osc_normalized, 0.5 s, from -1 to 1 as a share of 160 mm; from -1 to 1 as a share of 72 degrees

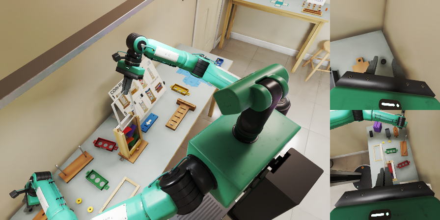R 537 158 1282, -18 54 -82, 95 32 0, 2. L 594 775 850, 13 66 -74, 98 -19 1, 42. Base. Camera -61 424 1936, 49 -40 -78, -64 -77 -1

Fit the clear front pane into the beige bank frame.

[-0.001, 0.001, -0.052, 0.000, 0.000, 0.000, 1.00, 0.000, 0.000, 0.000, 0.000, 0.000, 0.000, 0.24, 0.000, 0.000, 0.000]
